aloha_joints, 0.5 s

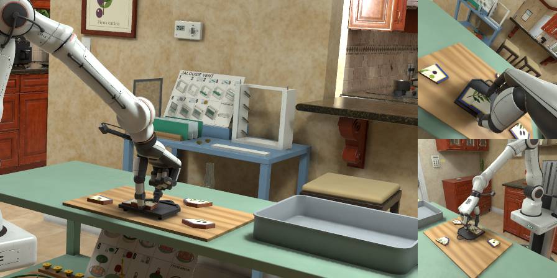R joints 14 8 124 38 30 -76, 577 -39 50, -5 0 -100, 95 31 -4, 32, tips 21 30 176, 22 103 178, 9 64 89, -14 61 80, -31 59 73. Torso joints 463. Base. Camera -643 -1550 569, 68 71 -17, 73 -68 6
[0.239, 0.133, 2.159, 0.658, 0.515, -1.331, 0.24, 0.021, 0.030, 0.176, 0.022, 0.103, 0.178, 0.009, 0.064, 0.089, -0.014, 0.061, 0.080, -0.031, 0.059, 0.073, 0.463, 0.000, 0.000, 0.000]

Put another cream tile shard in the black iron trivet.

[0.241, 0.131, 2.171, 0.679, 0.506, -1.349, 0.13, 0.020, 0.030, 0.176, 0.022, 0.102, 0.178, 0.009, 0.064, 0.089, -0.015, 0.061, 0.080, -0.030, 0.059, 0.073, 0.463, 0.000, 0.000, 0.000]
